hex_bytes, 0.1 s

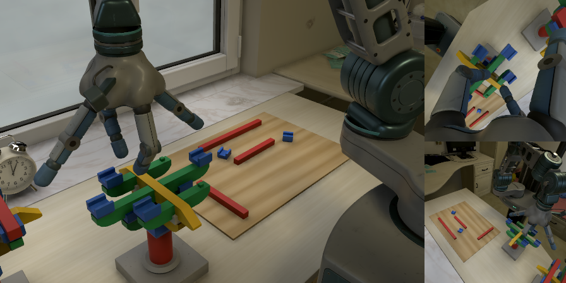R -118 315 494, -1 100 0, -64 0 77, 34, tips 0 -26 157, 124 0 138, 0 27 158, -124 0 139. Base. Camera 568, 0 51 86, 100 -1 0

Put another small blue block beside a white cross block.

6DA85681180A808858C8D800800800800800800800800800800800800800800800
